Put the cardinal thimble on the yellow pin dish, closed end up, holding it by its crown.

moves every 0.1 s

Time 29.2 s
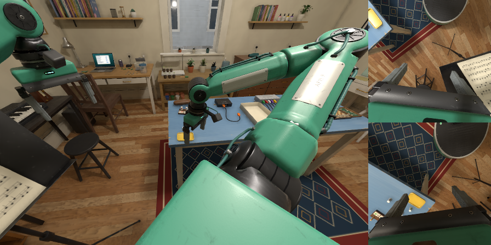C539 R512599346501600500438501422110e600518345 L414552330500600500437500422110e386538253

R500502502500500500460 L500502502
R499502509500500500460
R497503521500500501460
R494504535501500501464
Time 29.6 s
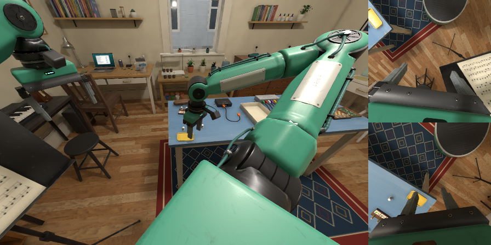C539 R511600352500600501438500422047e600519346 L414552330500600500437500422110e386538253

R492505547501500501500
R491507554501500502500
R491507555502500502500
R491507556502500502500 L500501502
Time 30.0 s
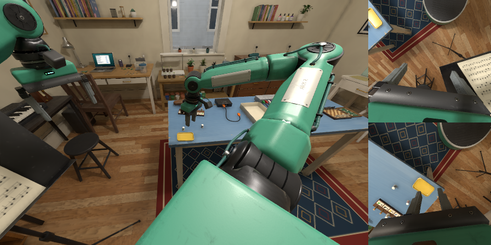C539 R507602374498600502438500422040e597526352 L414552329500600500437500422110e385538252

R490507557502500502500
R490508558502500502500e488523518
R490509557502500502500e485517517
R490510557502500502500e480505516
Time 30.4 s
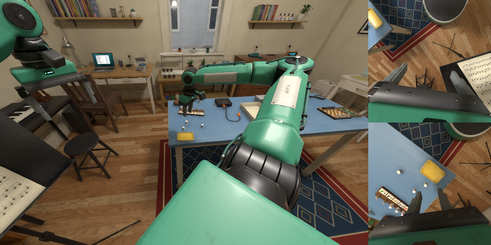C539 R503605398495600504437500422040e592536360 L414552329500600500437500422110e386538252

R489510557502500502500e475490514
R489510557503500502500
R488510557
R488511557502500502500
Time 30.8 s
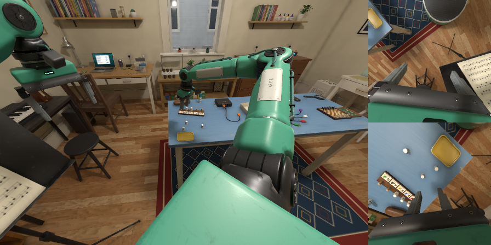C539 R499609422493600506437500422040e578531367 L414552329500600500437500422110e385538252

R488511557502499503500
R489512557503499503500
R489514557503500502500
R489516555502500502500
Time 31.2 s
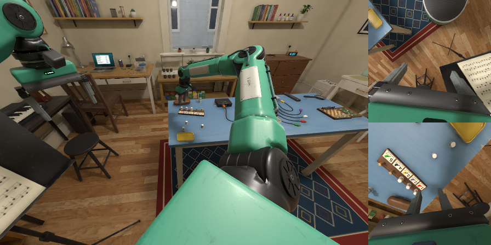C539 R495614445490599508438500422040e560532374 L414552329500600500437500422110e385538252

R489517552502500502500
R490518546502500502500
R492518538502500502500e461514508
R493516527e463503502
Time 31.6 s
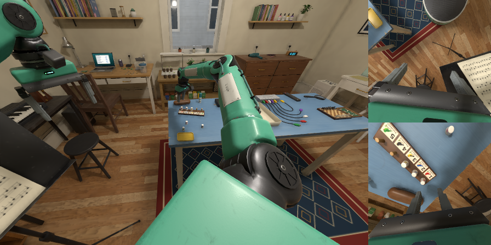C539 R492621462487599509437499422040e542540379 L414552329500600500437500422110e386538252

R494513516e465492498
R496511509501499501500e463485496
R498506507502500501500e472484496
R499502506
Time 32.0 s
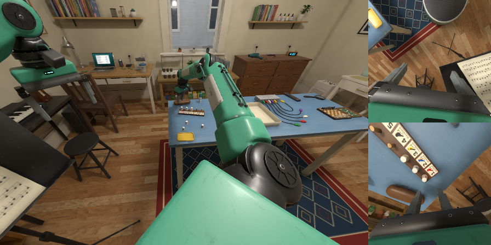C539 R492623466486598511437500422040e527538379 L414552329500600500437500422110e386538252

hold
hold
hold
hold
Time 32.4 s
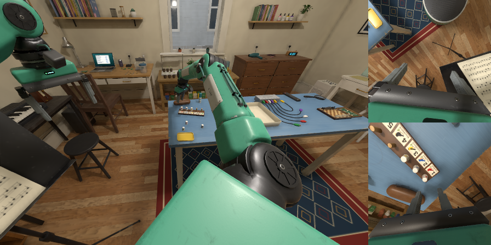C539 R492624466486598511437500422040e526538379 L414552329500600500437500422110e386538252

R504507502502501502492
R510513502505503505500e526490500
R511521503507504508500e537496500
R507526503508505509500e539503500
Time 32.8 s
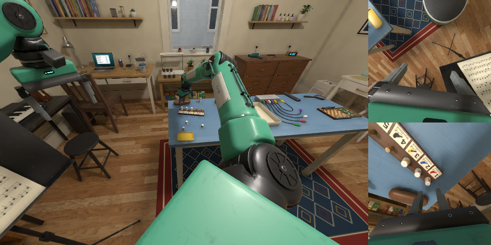C539 R495629466479596520434501425032e535537379 L414552329500600500437500422110e386538252

R503527504508505509500e533507500
R501525504507504508500e527509500
R500521503506503507500e520507500
R500517503505503506500e515504499
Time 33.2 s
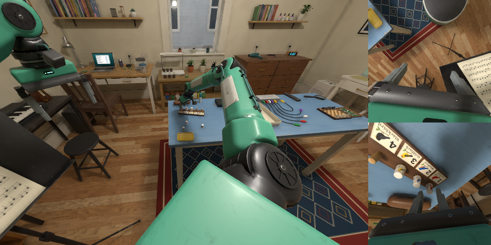C539 R495638467470590531430500429032e546542379 L414552329500600500437500422110e386538252

R499512503503502504500e509502499
R500509503502501502500e506500499
hold
hold
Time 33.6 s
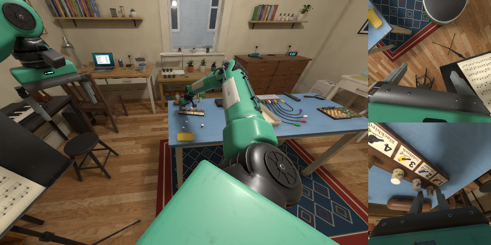C539 R495640467468588534428500430032e549544380 L414552329500600500437500422110e386538252

hold
R500503502500500500482
hold
hold
hold
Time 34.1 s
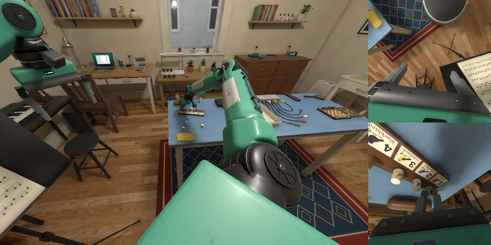C539 R495640467468588534428500430017e549544380 L414552329500600500437500422110e386538252

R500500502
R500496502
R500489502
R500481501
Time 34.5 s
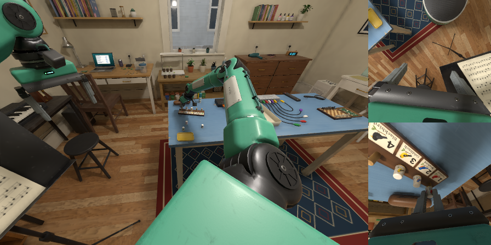C539 R495636467468588534429501430017e549543379 L414552329500600500437500422110e386538252

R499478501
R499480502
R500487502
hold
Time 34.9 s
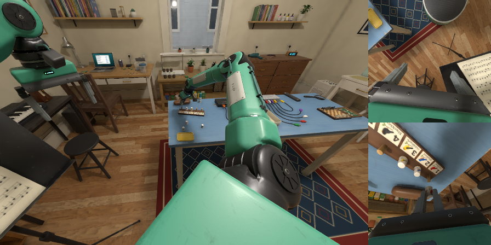C539 R495628467468588534428501430017e552537378 L414552329500600500437500422110e386538252

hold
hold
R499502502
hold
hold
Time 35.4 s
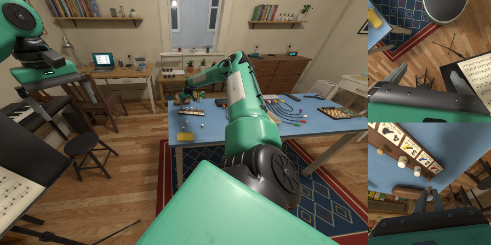C539 R495628467468588534428501430017e552537378 L414552329500600500437500422110e386538252

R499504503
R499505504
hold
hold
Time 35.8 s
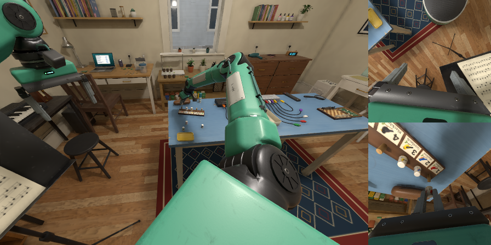C539 R495629467468588534429501430017e551538378 L414552329500600500437500422110e386538252

hold
R501499492
R502496480
R504494468501500501500e519466486
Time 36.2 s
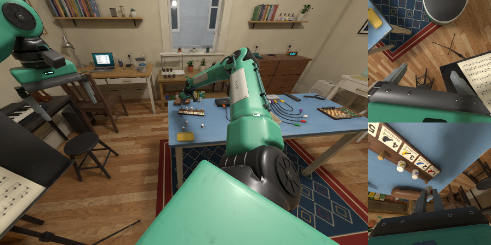C539 R495627461467588534428501430017e554534376 L414552329500600500437500422110e386538252

R505494460e517461483
R505496454500500501500e513458480
R505499453500500501500
R505500453501500501500
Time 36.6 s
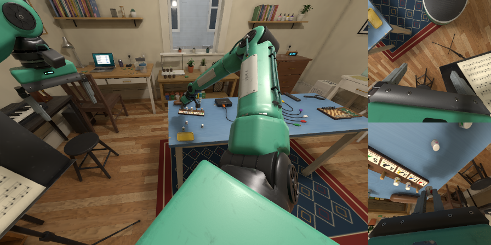C539 R498624441466587536428500430017e560518369 L414552329500600500437500422110e386538252

R506501452501500501500
R506502452500500501500
R505504453500500501500
R505506453501500501500
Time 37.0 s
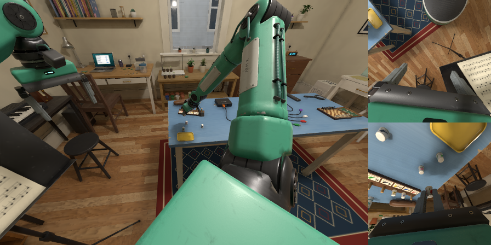C539 R500624419464585537428500430017e555503362 L414552329500600500437500422110e386538252

R505507453501500501500
R504509453e469476486
R504511456500500501500e472484489
R505513464e473491493
